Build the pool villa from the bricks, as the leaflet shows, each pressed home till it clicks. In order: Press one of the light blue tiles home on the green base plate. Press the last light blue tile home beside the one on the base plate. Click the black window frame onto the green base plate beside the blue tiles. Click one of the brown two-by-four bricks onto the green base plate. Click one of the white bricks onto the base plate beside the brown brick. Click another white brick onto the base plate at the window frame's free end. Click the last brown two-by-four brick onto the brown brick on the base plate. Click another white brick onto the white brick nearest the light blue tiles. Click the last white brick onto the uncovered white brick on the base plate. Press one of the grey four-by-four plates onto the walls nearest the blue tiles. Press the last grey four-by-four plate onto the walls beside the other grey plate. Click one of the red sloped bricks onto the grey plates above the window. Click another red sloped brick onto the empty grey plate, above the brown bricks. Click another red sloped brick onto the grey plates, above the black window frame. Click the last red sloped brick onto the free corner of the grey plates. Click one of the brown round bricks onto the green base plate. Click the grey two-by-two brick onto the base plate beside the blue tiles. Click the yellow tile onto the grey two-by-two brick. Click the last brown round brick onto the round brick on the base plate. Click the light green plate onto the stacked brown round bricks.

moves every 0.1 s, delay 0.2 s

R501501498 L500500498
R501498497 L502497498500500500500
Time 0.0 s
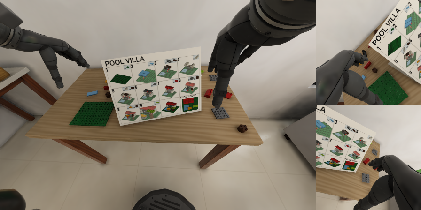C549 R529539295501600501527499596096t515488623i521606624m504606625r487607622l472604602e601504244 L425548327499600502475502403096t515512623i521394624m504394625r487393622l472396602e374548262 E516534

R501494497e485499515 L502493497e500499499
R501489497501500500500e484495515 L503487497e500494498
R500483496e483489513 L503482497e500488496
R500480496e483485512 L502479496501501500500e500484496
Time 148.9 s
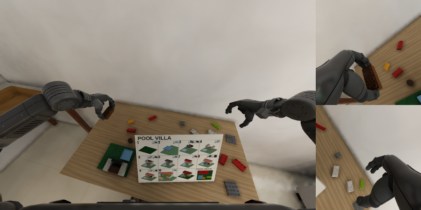C547 R593605323500600500474500597069t515505625i524589626m506589625r490540566l478539559e631586234 L436605332500600501474501404058t515491624i524418625m507418625r490458556l478459551e370576261 E500547

hold
hold
hold
L500505496500504500500t502478498i500511499m499510499r500499499l500499500
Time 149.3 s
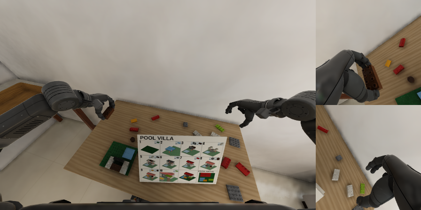C547 R593606323500600500475499597069t515505625i524589626m506589625r490540566l478539559e631586234 L436605332500600501474500404058t515491624i524418625m507418625r490458556l478459551e369576261 E500547

L500511491500509500500
L500518485500514500500
L500523482500517500500
L501525480500519500500
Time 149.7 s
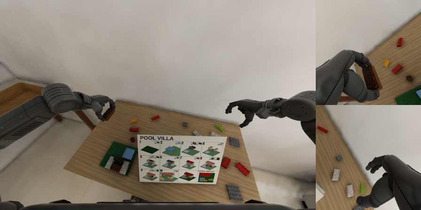C547 R593606323500600501475499597069t515505625i524589626m506589625r490540566l478539559e631586234 L436607331499600501468500405058t515491625i524418625m506418626r490457556l478458551e368575259 E500547

L501525481500519500500
L500524481500519499500
L500524481499519499500
L500524481499518500500
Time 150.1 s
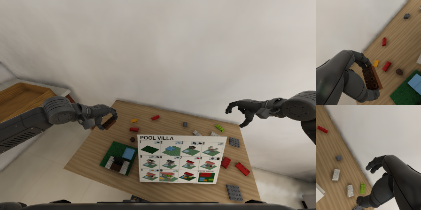C547 R593605323500600501475499597069t515505625i524589626m506589625r490540566l478539559e631586234 L437618323499600501444500417058t515491625i524418625m506418626r490457556l478458551e365572250 E500547

L501525481500519500500
L501525481500519500500
L501525481500519500500
L500525481500519500500
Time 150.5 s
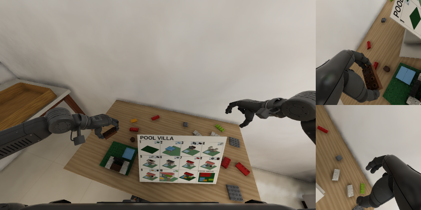C547 R593605323500600501475499597069t515505625i524589626m506589625r490540566l478539559e631586234 L437628315500600500424500435058t515491625i524418625m506418626r490457556l478458551e364569245 E500547

L500524482500519500500
L501524481500519500500
L501525480499519500500
L501525481500519500500
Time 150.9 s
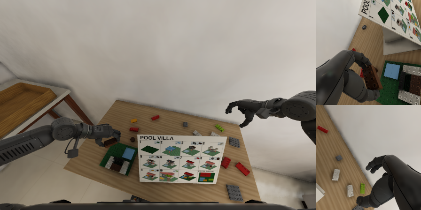C547 R593605323500600501475499597069t515505624i524589626m506589625r490540566l478539559e631586234 L437639307500600501409500458058t515491625i524418625m506418626r490457556l478458551e364570244 E500547

L501525481500519500500
L501524481500519500500
L500524481500519500500
L501525481500519500500
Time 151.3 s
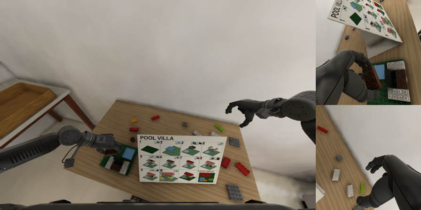C547 R593605323500600501475499597069t515505624i524589626m506589625r490540566l478539559e631586234 L438649298500600500401500484058t515491625i524418625m506418626r490457556l478458551e365574244 E500547

L501526482500519500500
L501525484500517500500
L500522487500514500500
L500519491500509500500
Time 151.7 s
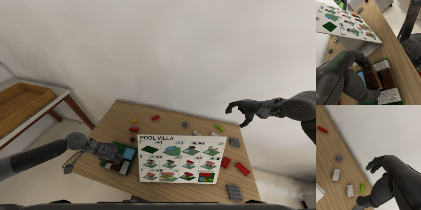C547 R593605323500600501475499597069t515505624i524589626m506589625r490540566l478539559e631586234 L438660290500600500401500512058t515491625i524418625m506418626r490457556l478458551e367580245 E500547

L500515495499505501500
L500508498
hold
hold
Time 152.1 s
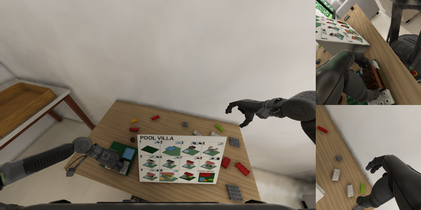C547 R593605323500600501475499597069t515505625i524589626m506589625r490540566l478539559e631586234 L438669286500600500404500527058t515491625i524418625m506418626r490457556l478458551e369586246 E500547

hold
L500504501
L501508502
L501508502
L500505501
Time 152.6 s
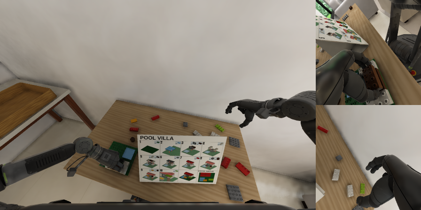C547 R593605323500600501475499597069t515505625i524589626m506589625r490540566l478539559e631586234 L438670286500600500404500527058t515491625i524418625m506418626r490457556l478458551e369586246 E500547

hold
hold
Lt501483498i499509499m500508498
Lt500494500i500503500m500503500
L499500501t500501500i500499500m500499500
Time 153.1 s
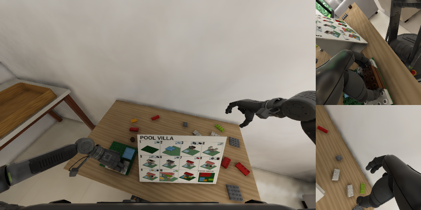C547 R593605323500600501475499597069t515505625i524589626m506589625r490540566l478539559e631586234 L439672286500600500404500527059t515492624i524418625m506418626r490457556l478458551e370588247 E500547

Lt500501500
Lt500501500i500498500m500498500
Lt500502500i500498500m500498500
Lt500504500i500496500m500496500
Lt500503500
Lt500501500i500497500m500496500r500501502l500501501
Lt500499500m500498500r500502506l501502505
Lt500498500i499499500r500501505l501501503
